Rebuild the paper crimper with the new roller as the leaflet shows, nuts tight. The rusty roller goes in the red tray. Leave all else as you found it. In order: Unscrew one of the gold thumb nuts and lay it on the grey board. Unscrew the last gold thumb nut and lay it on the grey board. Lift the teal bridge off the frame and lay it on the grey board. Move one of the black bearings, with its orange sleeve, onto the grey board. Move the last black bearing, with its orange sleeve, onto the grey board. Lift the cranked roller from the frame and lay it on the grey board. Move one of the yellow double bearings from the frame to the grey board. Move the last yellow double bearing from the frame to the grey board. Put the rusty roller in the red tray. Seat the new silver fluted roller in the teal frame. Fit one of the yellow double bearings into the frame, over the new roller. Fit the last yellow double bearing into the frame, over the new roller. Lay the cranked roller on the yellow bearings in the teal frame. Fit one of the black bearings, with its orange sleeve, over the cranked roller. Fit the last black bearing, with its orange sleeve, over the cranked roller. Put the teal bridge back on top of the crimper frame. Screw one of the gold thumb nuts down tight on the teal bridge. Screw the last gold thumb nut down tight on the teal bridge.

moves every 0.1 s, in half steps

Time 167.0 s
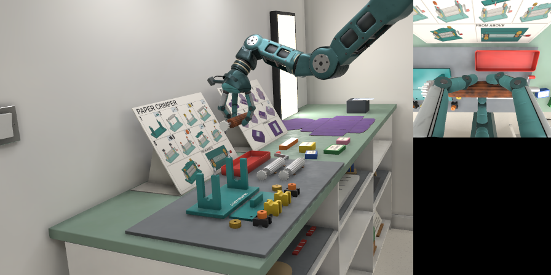C511 R524554603490599504585506552028t500481650i515509650m474515653e590510563

R522524587504500503500
R520522576
R516520561504500503500
R512514551
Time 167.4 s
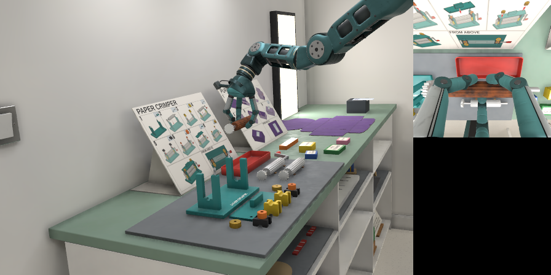C511 R528559619489599506585506552028t500481650i515509650m474515653e591500573

R509510534502500502500
R506504523
R502502511
hold
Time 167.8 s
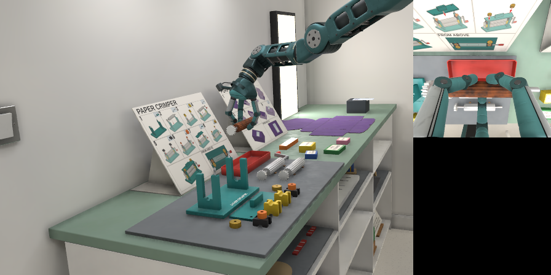C511 R529561625488599507585507552028t500481650i515509650m474515653e590493578

R500498500
hold
hold
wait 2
R501498494
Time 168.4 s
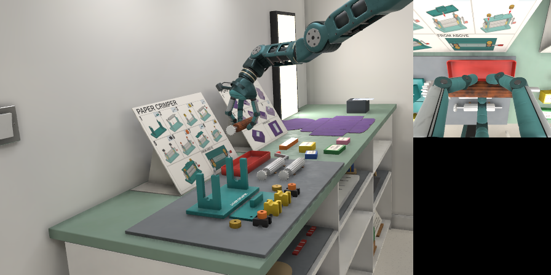C511 R529561625488599507585507552028t500481650i515509650m474515653e590493578

R502498490500502500500
hold
hold
hold
